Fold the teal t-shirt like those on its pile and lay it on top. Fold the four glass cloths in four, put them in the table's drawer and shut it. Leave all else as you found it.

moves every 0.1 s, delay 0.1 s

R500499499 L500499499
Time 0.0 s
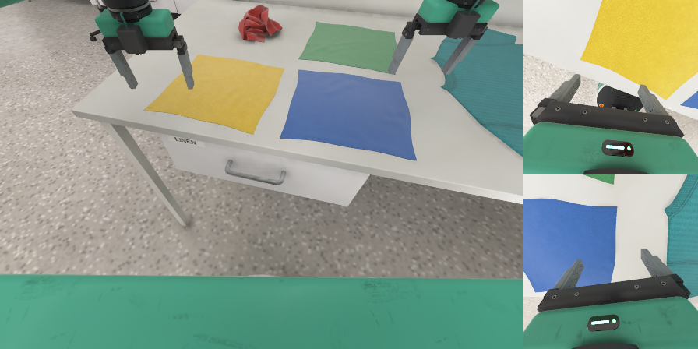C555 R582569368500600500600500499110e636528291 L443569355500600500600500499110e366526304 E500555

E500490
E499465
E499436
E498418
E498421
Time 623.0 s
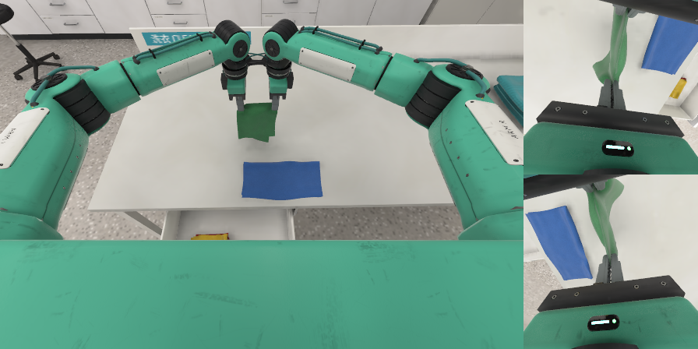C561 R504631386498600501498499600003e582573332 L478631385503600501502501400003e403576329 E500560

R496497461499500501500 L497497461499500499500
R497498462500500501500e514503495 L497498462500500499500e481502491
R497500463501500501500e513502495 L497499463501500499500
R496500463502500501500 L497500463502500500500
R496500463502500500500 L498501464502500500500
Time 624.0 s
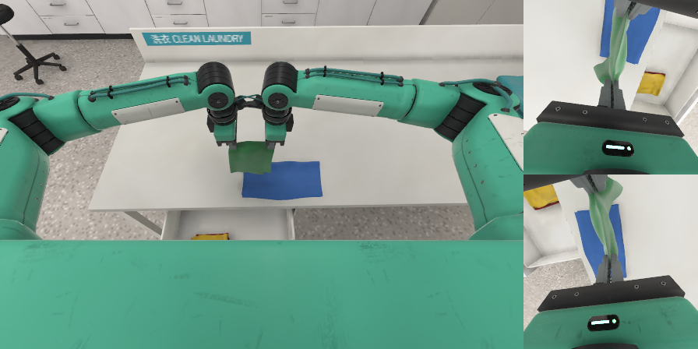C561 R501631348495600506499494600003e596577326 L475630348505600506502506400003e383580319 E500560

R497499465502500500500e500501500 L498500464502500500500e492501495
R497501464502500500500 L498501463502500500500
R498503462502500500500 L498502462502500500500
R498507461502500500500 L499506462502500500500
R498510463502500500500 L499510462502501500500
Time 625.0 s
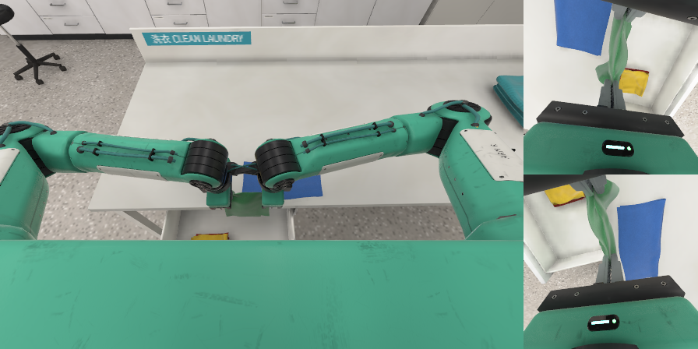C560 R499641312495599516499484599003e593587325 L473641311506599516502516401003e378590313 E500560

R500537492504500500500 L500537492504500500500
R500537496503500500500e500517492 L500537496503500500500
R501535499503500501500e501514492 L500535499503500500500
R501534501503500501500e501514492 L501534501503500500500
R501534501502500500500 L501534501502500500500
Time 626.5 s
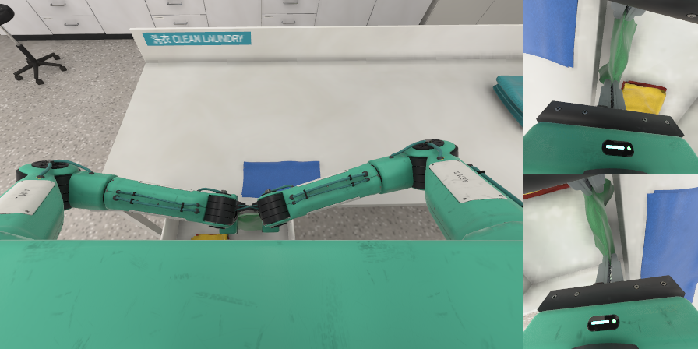C560 R499680312495596526499474596003e591606316 L473680311505596526502526403003e380608303 E500560

hold
hold
R500500500 L501499500
L501500501
R500500500
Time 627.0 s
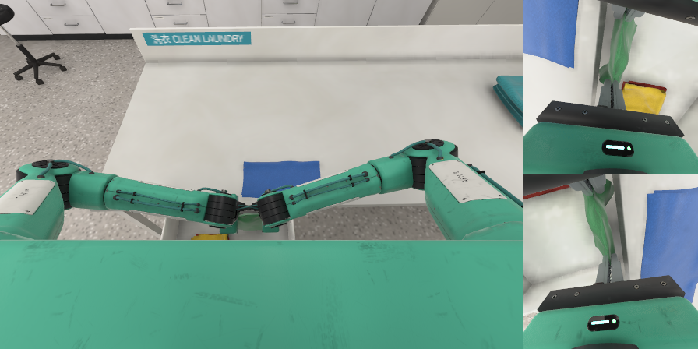C560 R499681312495596526499474596003e591606316 L473680311505596526502526403003e380608303 E500560

hold
hold
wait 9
R501530466 L501530465
R501560433e488545470 L501559432e510541469
R501560425e486547466 L501560425e511542465
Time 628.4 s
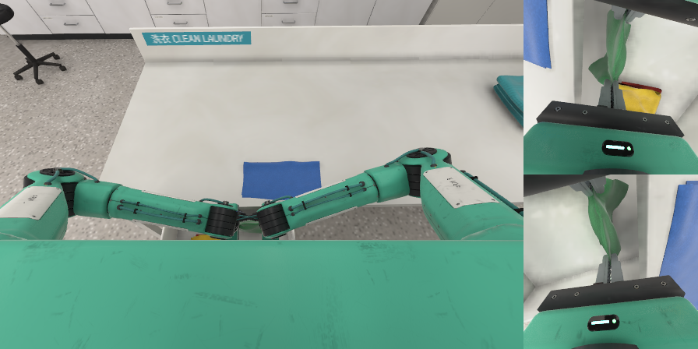C561 R499690302495597526499474597003e590610313 L474689301505597525502525403003e381612299 E500560

R502546436e489537468 L501546436e510533469
R501531459e493523478 L501531459
R501518482 L500518481
R500508494 L500508494
L500502498
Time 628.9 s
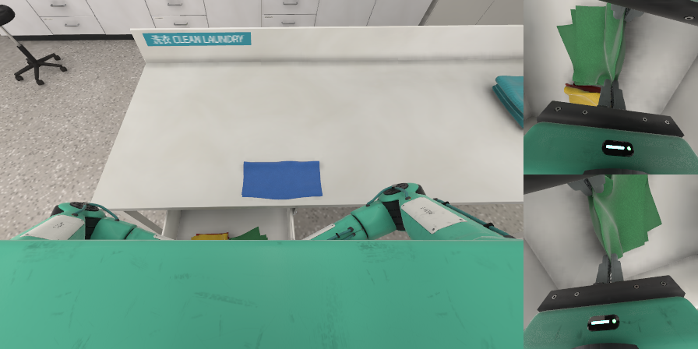C560 R500710279495596527499473596003e584628300 L474709279505596526502526403003e386628287 E500560

hold
hold
R501499500500500500515 L500499499500500500515
hold
hold
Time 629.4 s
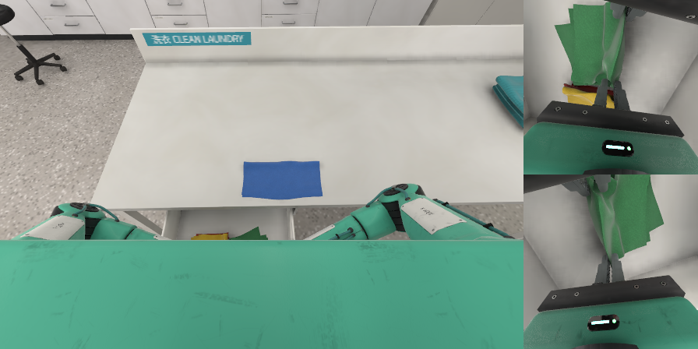C560 R500710279495596526499474596005e584628299 L474709279505596526502526403013e386628286 E500560

hold
R500500499500500500514 L501499500500500500514
hold
hold
hold
R500492497 L500493497
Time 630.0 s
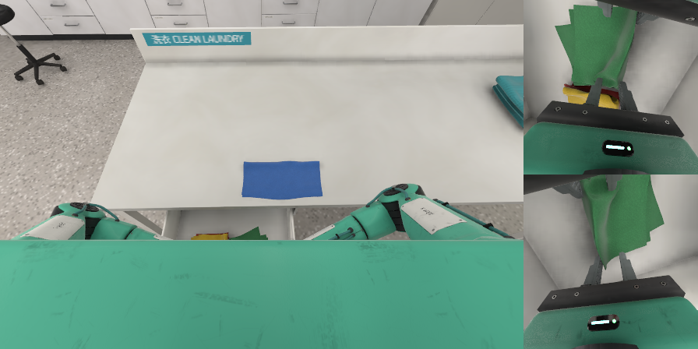C560 R500710279495596526499474597032e584628299 L474709279505597526502526403032e386628286 E500560

R500484495 L500485494
R501477495 L500478494501501501500
R501472496500499500500 L499474496
R501471499499499500500e503491510 L499472499499500500500
R501471502e503489511 L499472502
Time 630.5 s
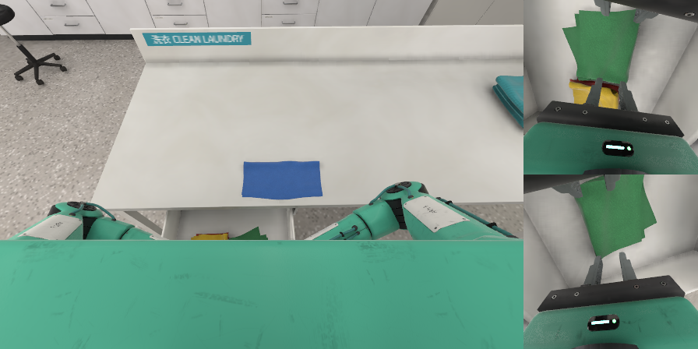C560 R500700277494596526498474597032e586627301 L474700277505596526501526404032e384627287 E500560

R502472506499500500500e505487511 L499472506498500500500
R503473510498500500500e506486511 L498473509
R503479510e506488510 L498479510499500501500
R501486507499500500500 L499486508
R500492504 L499492504499500500500
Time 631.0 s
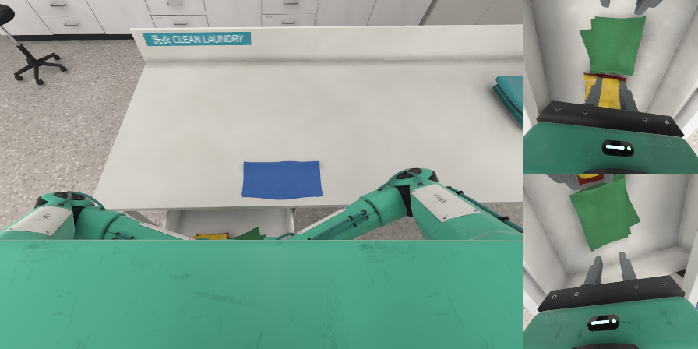C560 R501686281494597523498477597032e588620306 L473686280505597523501523403032e381621291 E500560

hold
hold
R501500499
R501498499 L501500499501500500503
R503490501499501500500
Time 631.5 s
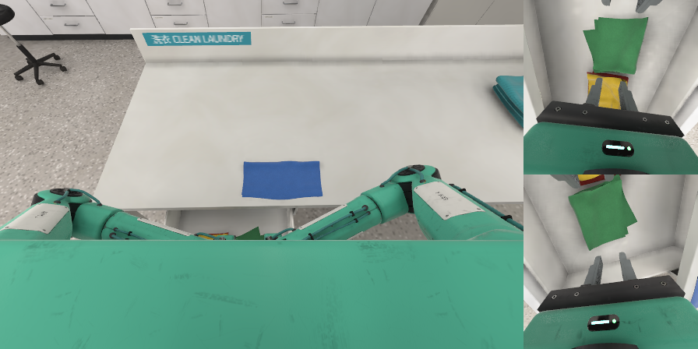C560 R501684282494597523498477597032e589619307 L472684282505597522501522403032e381620292 E500560

R506480505499503499504 L501501499500500500500
R510470509499504498500 L501502500
R511464510498504499503 L502502501500500500505
R510467511497505499500 L502502501
R510473512497506498500e508484509 L503503501
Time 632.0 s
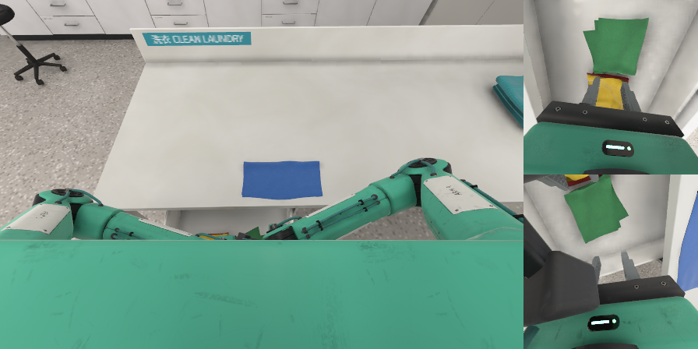C560 R505672286497598520503480598040e593614310 L473685282505597523501523403040e381620292 E500560

R509480512498508499500 L503503501499498498500
R507486513498512500505 L503504501499495496505
R506489512498514501500 L504504502499494495500e497499498
R506490513499515502500 L506504502498494495500e497499498
R506491514499515502500 L506505503498494495500e496500496
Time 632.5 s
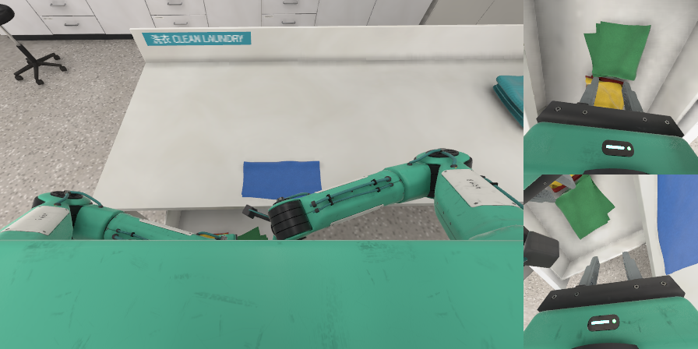C560 R509661293501599515521485597045e598609311 L475687283508597522508521403045e381621291 E500560

R506492514498515502505 L506506504498494494505
R505492514498516502500 L507505505498493494500
R504493515499516501503 L507505505498493494500
R504494515499515501500 L508506505499494494500
R505494515498515502500 L508507505499494494505
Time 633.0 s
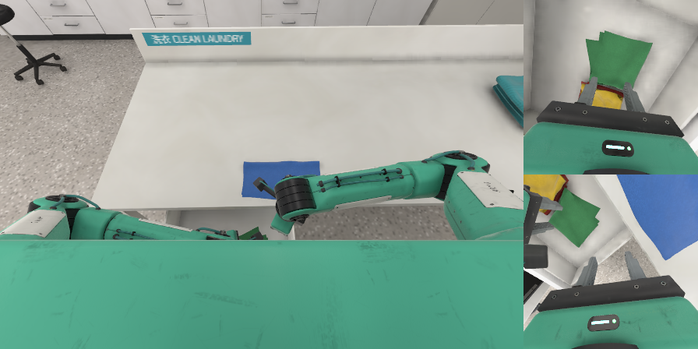C560 R512657301501599512547489588053e603608309 L478690285515597519521516403050e379622288 E500560

R504494515498515502500 L508507505498494494500
R503495515499515502505 L508507506498493495500
R503497515499516502500 L508506506498493495500
R503497516498516502500 L508507506498494494505
R503498515498515502500 L508507506499494494500
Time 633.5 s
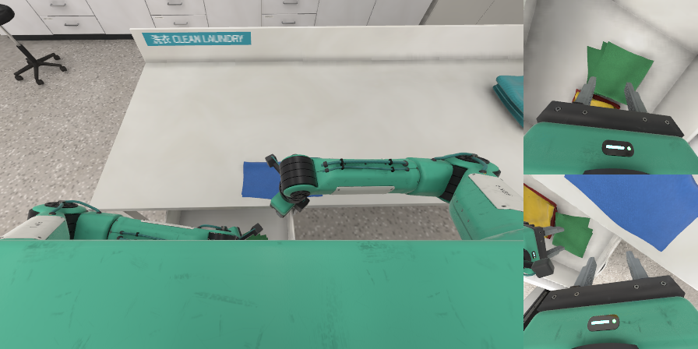C560 R514654311501600508573494568058e607607307 L483695289524595518536509407055e379624285 E500560

R502498515499515501500 L508507505499494494500
R502500516500515501500e501499500 L508507505499495495500
R501502517501515502503e501499499 L507508506499496497504
R502505517502516502500 L508508506499497497500
R502508517502516501500 L509509506499497497500
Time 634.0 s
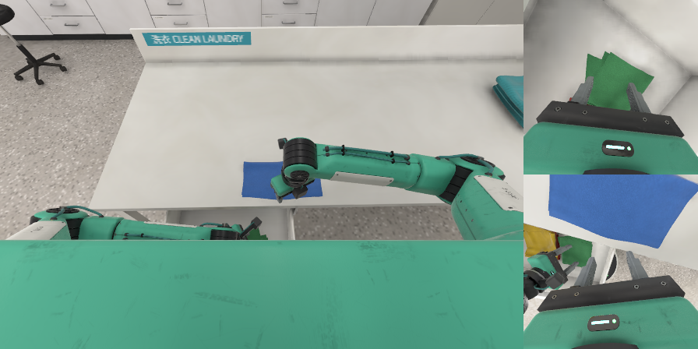C560 R515655320499600506590498543061e608608306 L487699293531593518545502411064e380626283 E500560

R502511516502515501500 L509509506499497497500
R501513517502515501500 L508509506500497498504
R501514518502515501500 L508510507500497498500
R501515517502515501500 L509510507499497497500
R501513513502512501500 L507508505499498498500
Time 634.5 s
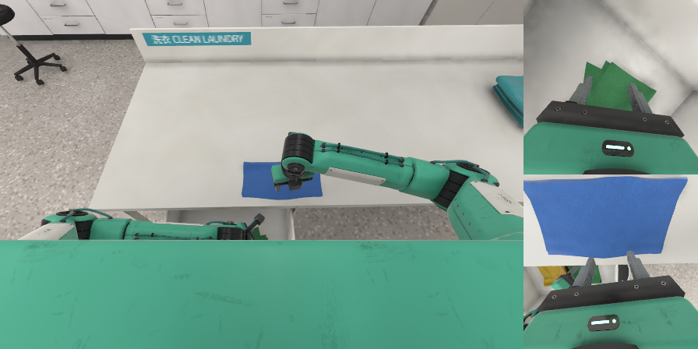C560 R516661330500600509599499515061e607612303 L492705297535592519551499414068e384629282 E500560

R500508509502508501500 L504505503500498499500
R500503503501504501500 L502502501500499499500
hold
hold
hold
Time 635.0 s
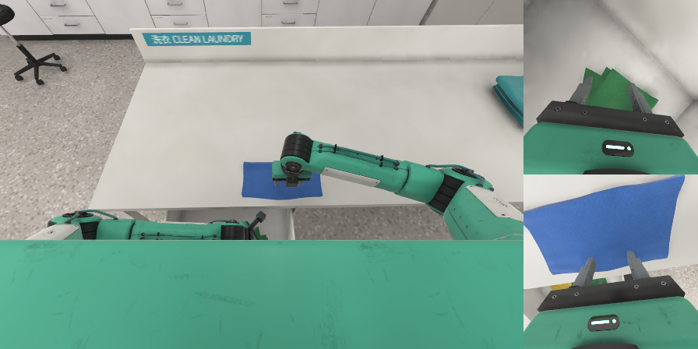C560 R516666334500599510600500501061e606614302 L494708299536591519553496415068e386631281 E500560

L500500500
L499502501e501499504
L499504501e501499504
L500505500
L500504500
L500504500
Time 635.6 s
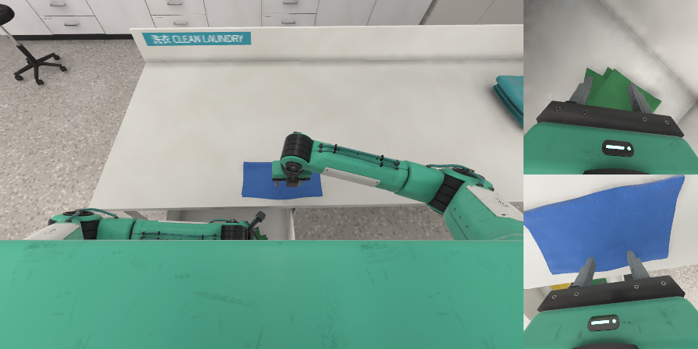C560 R516665334499599511600500501061e606614302 L494709299536591519553496415068e386630282 E500560

L500505500
L500505500
L500505499
L500505499
L499504500
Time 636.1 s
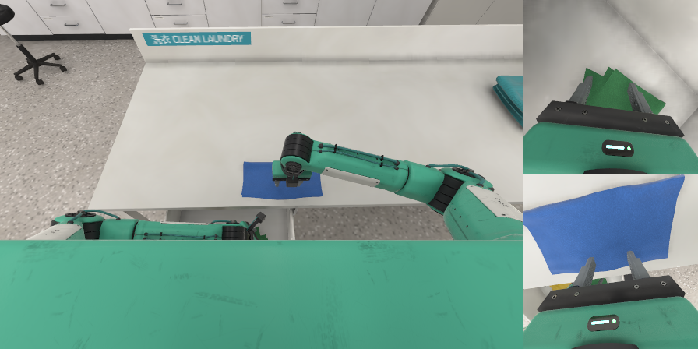C560 R516665334499599511600500501061e606614302 L494712300536591519553496415068e387631282 E500560

L499502500
hold
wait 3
L501500499
L501501500
hold
